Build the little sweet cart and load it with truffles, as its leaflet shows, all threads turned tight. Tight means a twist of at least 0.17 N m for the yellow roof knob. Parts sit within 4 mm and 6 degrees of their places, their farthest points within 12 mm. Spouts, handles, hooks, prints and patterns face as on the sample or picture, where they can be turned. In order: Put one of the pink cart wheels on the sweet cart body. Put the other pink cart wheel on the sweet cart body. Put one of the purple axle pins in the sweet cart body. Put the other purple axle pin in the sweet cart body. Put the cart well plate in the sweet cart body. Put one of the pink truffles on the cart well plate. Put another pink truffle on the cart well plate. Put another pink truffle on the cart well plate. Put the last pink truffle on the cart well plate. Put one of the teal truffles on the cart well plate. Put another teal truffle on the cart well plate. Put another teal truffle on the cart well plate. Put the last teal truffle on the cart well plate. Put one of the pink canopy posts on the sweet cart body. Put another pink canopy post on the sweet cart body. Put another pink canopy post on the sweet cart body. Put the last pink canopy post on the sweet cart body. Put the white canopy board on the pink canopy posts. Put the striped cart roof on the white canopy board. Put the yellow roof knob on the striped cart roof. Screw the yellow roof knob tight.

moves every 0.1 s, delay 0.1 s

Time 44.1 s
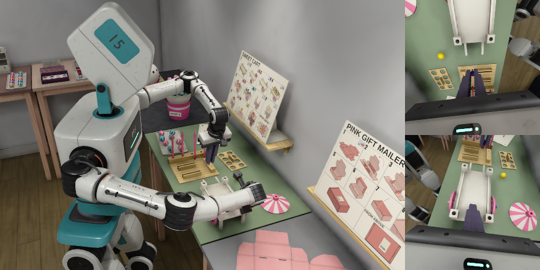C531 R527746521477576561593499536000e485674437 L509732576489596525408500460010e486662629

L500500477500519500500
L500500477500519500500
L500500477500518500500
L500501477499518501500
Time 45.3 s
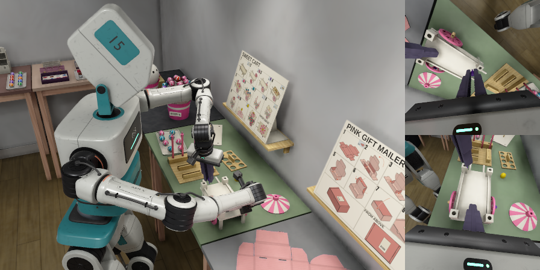C531 R527746521477576561593500536000e485674437 L508732545512596525410500544010e499660604

L500500476500518500500
L500501476500519500500
L500501476499519500500
L500500476499519500500
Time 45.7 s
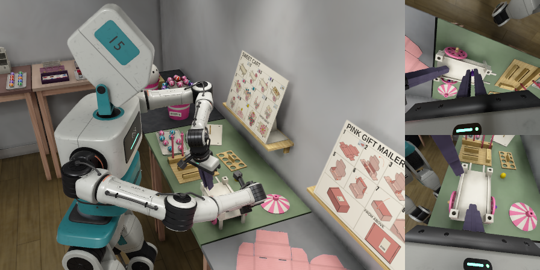C531 R527746521477576561593500536000e485674437 L507732534519596521427500568010e501660596

L499500476500519500500
L499501475500518500500
L500505475500518500500
L500510478499518500500
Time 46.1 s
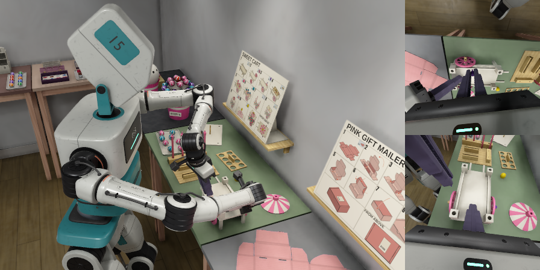C531 R527746521477576561593500536000e485674437 L507732523524596514449500586010e502660588

L500516486499513500500
L500519494500507501500
L500512498500503500500
hold
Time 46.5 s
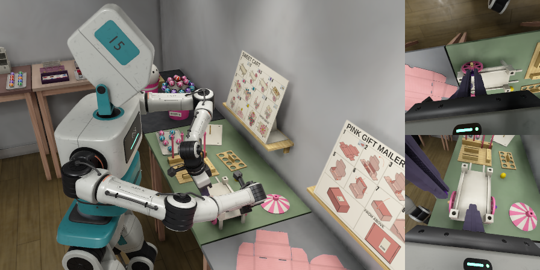C531 R527746521477576561593500536000e485674437 L507739518526596510464500593010e502664584

L500501500500500500500
hold
L501501500
L502505501e500498500
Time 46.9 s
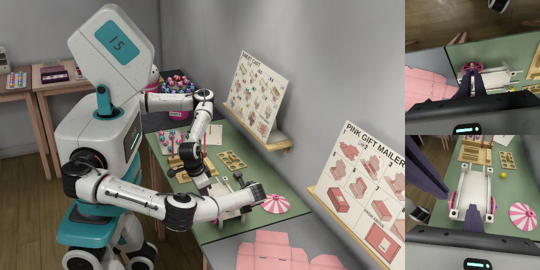C531 R527746521477576561593500536000e485674437 L506739518526596510464500593010e502664584

L503511501
L503513500
L502513500
L501511500
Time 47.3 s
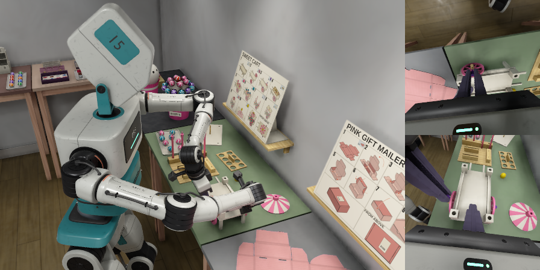C531 R527746521477576561593500536000e485674437 L507743518526596510464500593010e502665584

L500513501
L501510501
L501509500
hold
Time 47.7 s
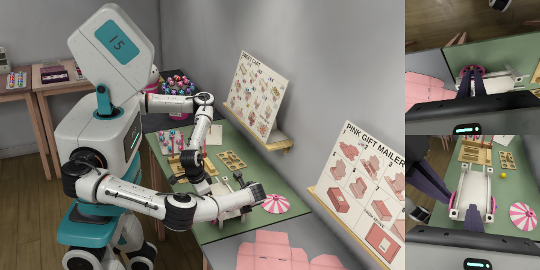C531 R527746521477576561593499536000e485674437 L507747518526596510464500593010e502667584

L501503500
hold
hold
L501506500
L501510500
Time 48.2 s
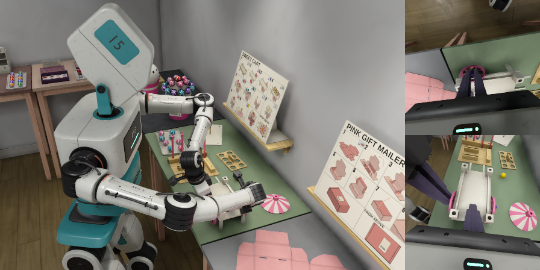C531 R527746521477576561593499536000e485674437 L507748518526596510464500593010e502668584

L502508500
hold
hold
hold
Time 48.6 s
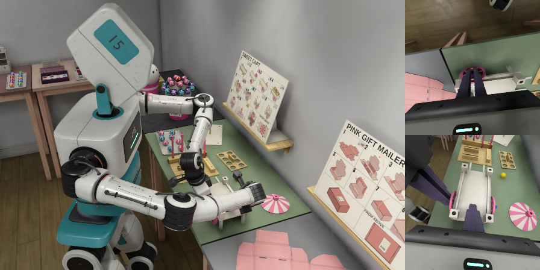C531 R527746521477576561593499536000e485674437 L507750518526596510464500593010e502669583

R499499500 L501504500
R499491500 L501501500499500500510
R500479500
R501472497499500500520
R505478484495500498500
